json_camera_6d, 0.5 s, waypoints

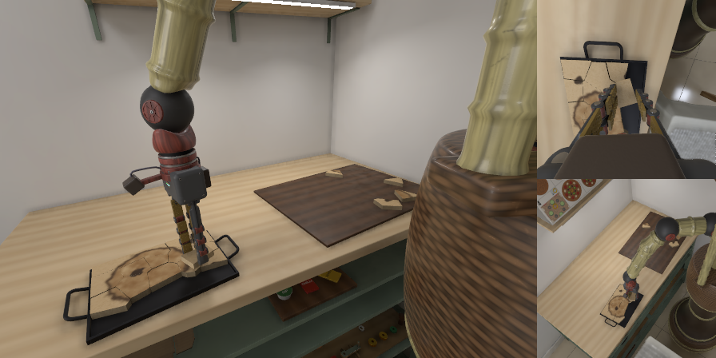R -146 141 519, 7 93 37, 60 26 -75, 37. Base. Camera 385, -5 -93 -36
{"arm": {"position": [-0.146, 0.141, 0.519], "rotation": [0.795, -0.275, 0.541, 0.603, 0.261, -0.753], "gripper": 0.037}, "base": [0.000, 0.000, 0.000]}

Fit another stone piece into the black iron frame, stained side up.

{"arm": {"position": [-0.246, 0.178, 0.438], "rotation": [0.915, -0.191, 0.355, 0.400, 0.316, -0.860], "gripper": 0.031}, "base": [0.000, 0.000, 0.000]}
